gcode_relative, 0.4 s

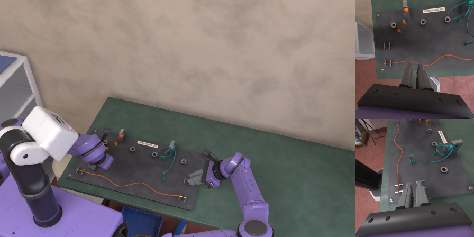R 499 -240 55, -8 70 -70, 99 12 0, 14. L 388 67 116, 36 8 -93, -12 -98 -13, 14. Base. Camera -242 -426 1196, 65 23 -73, 37 -93 4

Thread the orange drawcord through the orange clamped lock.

T2 G91 G1 X-0.7 Y40.9 Z-13.6 A-8.0 B7.5 C44.2 S13.7
